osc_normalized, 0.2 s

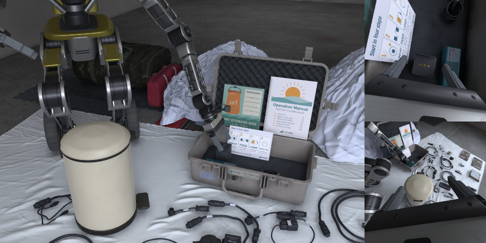R 422 -124 617, 13 82 -56, 94 8 34, 110. L 249 540 110, 33 40 -86, 77 -64 0, 90. Camera 1439 43 902, -85 22 -47, 26 97 -1

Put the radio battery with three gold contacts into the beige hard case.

[0.000, 0.000, 0.000, 0.000, 0.000, 0.000, -1.00, 0.026, 0.038, 0.238, 0.000, 0.000, 0.000, -0.98]
